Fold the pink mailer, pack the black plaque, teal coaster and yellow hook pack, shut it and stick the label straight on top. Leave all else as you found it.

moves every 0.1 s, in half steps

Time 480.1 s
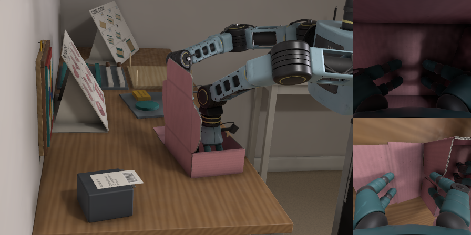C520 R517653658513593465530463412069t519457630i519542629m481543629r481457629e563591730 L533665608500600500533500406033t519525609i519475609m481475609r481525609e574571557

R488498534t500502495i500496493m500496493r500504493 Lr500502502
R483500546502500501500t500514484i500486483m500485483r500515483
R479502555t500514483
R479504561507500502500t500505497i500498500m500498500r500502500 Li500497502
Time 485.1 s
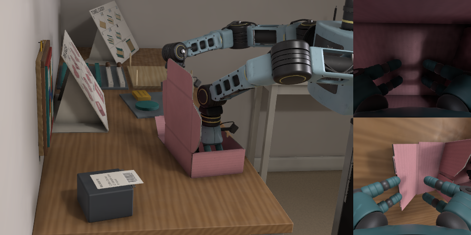C520 R511650672509596473531472409038t519473611i519527612m481527612r481472612e565589734 L533665609500600500533500406035t519525610i519475610m481475610r481525610e574571557

R519484445539498513500r500501499
R519492445536500511500
R516498450532500510500e470476448
R514500461525498508500t500499501r500500501e476482457
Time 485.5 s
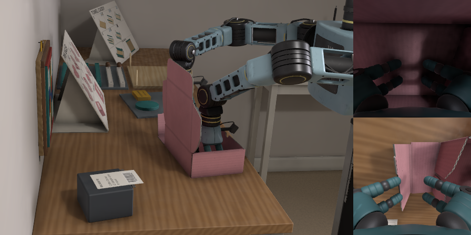C520 R514647665502600493532493406037t519474610i519527612m481527612r481474610e561585727 L533665609500600500533500406035t519525610i519475610m481475610r481525610e574571557

R508504475513498503500r500499501 Le498502507
R496506509491498496500t500498502
R486508541468500488500t500494505i500505504m500505504r500494505
R478510564454500483500t497481518i500517519m500517519r500478521
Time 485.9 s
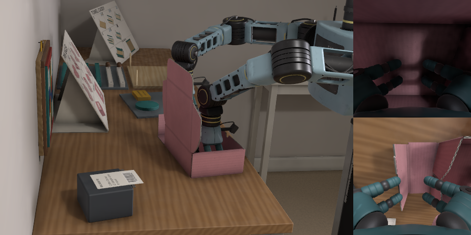C520 R514647665502600494533493406039t519472612i519528612m481528612r481473612e560584727 L533665609500600500533500406035t519525610i519474610m481474610r481525610e574570558

R477512568452500482500t496474521i500515518m500515518r500478522
R479514559452500484500t496483518r500484518
R480508551455500487500t500495506i500508505m500508505r500494506
R486506541455500487500t503503500i500505502m500505502r500500501
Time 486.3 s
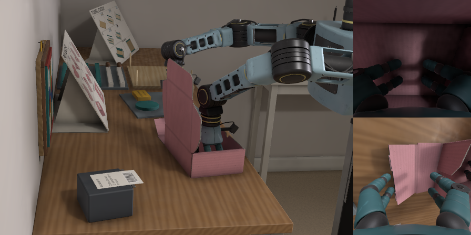C520 R510649674512594468531466411078t515449634i519543630m481543630r481451633e566588735 L533665609500600500533500406035t519525610i519475610m481474610r481525610e574570557

R489506530453500486500r500502498
R493506520452500484500t502502498
R494506516450502482500
R495506512455502485500
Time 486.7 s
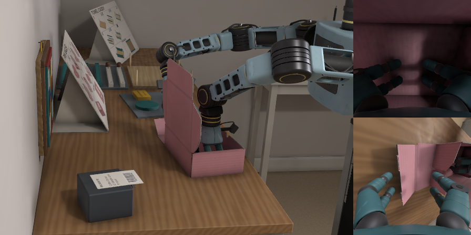C520 R509649678520582446527442423078t518453631i519547631m481547631r481453632e568593737 L533665609500600500533500406035t519525610i519475610m481474610r481525610e574570557

R496506509461502487500
R499504504475500492500
R498502501486500495500
hold
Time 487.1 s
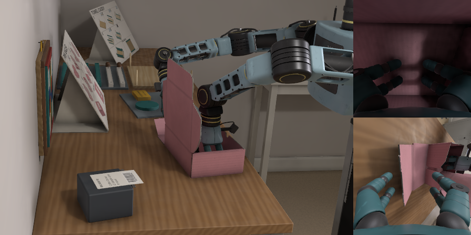C520 R509650679524570433523429434078t518453631i519547631m481547631r481453631e568596735 L533665609500600500533500406035t519525610i519475610m481474610r481525610e574570557

R499500498
hold
hold
R507504480493500498500 Lm500495502
R514508459486500495500
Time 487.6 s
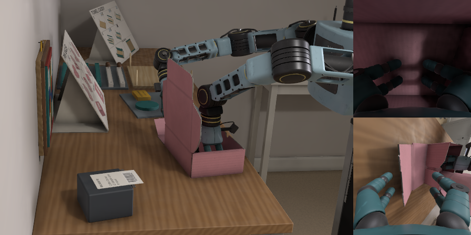C520 R509650678524569432523428435078t518453631i519547631m481547631r481453631e568597735 L533665609500600500533500406035t519525610i519475610m481474610r481525610e574570557

R522508436486500495500
R526504427489500497500
R528500424
R525498431495500497500
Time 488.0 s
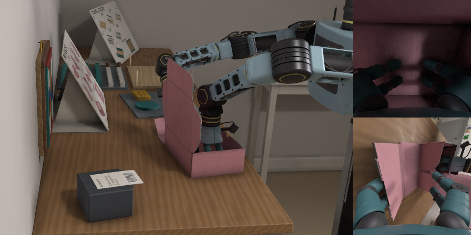C520 R513651668525564427521423440078t518453631i519547631m481547631r481453631e568599734 L533665609500600500533500406035t519525610i519475610m481475610r481525610e574570557

R519490447
R511480464495500497500
R508466475495500497500
R507456480493500498500
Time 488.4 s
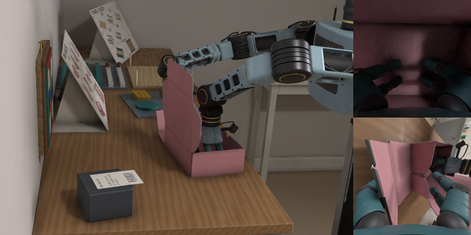C520 R515648662526562426520422441080t518451631i519547631m481547631r481451631e568599734 L533665609500600500533500406035t519525610i519475610m481475610r481525610e574570557

R506450478491500496500r500503500
R508450475487500497500
R509452473484500496500t500503500r500504500
R511454470482500494500
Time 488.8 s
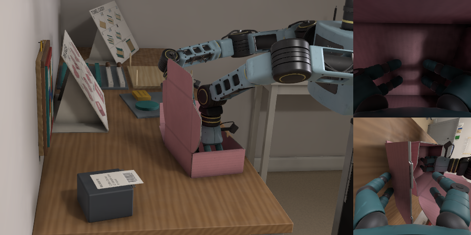C520 R516641659527558423519419445079t518452631i519547631m481547631r481451631e568597735 L533665609500600500533500406035t519525610i519475610m481475610r481525610e574570557

R510456468481500492500t501503501r500504501 Li500495503
R512460466481500492500r500504501
R511466464481500492500t500503501
R511474464482500494500
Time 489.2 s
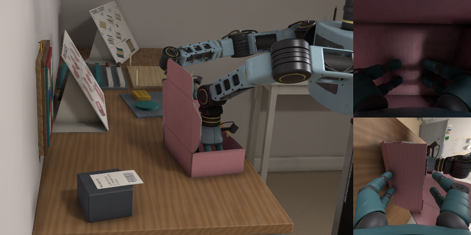C520 R518634654529550418516413453077t519453632i519547631m481547631r481454631e568598735 L533665609500600500533500406035t519525610i519475610m481475610r481525610e574570557

R510482466482500494500
R509490471482500494500
R508494475484500494500t500500499
R509500479488500495500t500504497i500494496m500494496r500505496
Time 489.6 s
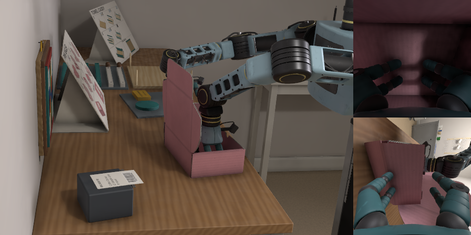C520 R519631649530541414513409461076t519455632i519547631m481547631r481455631e568600734 L533665609500600500533500406035t519525610i519475610m481475610r481525610e574570557

R506508484t500511487i500485485m500485485r500511488
R505518488498500501500t500516482i500482482m500482482r500499500
R502530491502500501500t500511494i500490499m500490499r500511499
R502538493507500502500t500508498i500485497m500486497r500519493
